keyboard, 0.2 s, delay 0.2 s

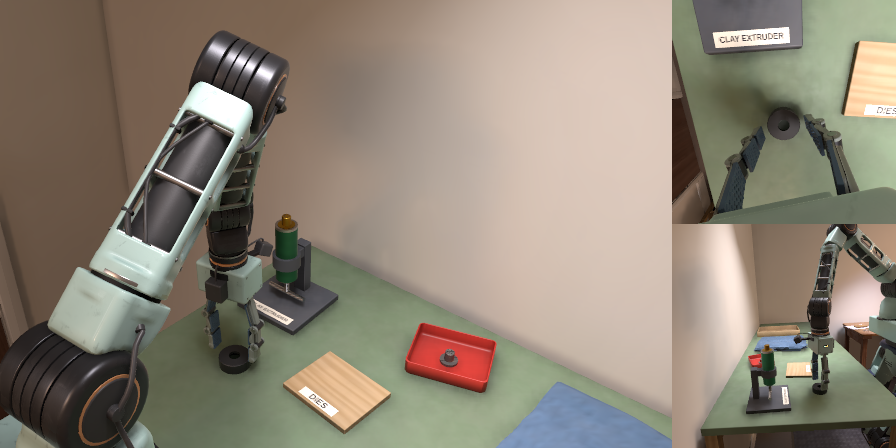R -155 820 922, 1 100 -1, 91 -1 -42, 70. Base. Camera 1668, 2 52 85, 100 -3 0

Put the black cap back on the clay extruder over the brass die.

> d1 f5 x1
